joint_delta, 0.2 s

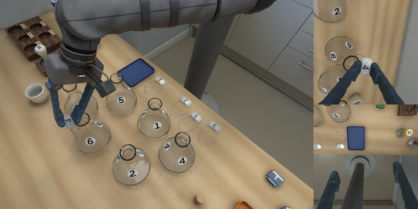R joints 109 46 -90 127 -109 114 -136, 383 -161 1081, 0 0 -100, 0 -100 0, 124. L joints 88 -6 -92 36 -128 76 -81, 782 -52 968, 47 -8 -88, 84 -27 47, 20. Camera 843 242 1379, -46 -30 -84, -59 81 4

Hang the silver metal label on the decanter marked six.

R500501500500500500500500 L505587493691449536597497
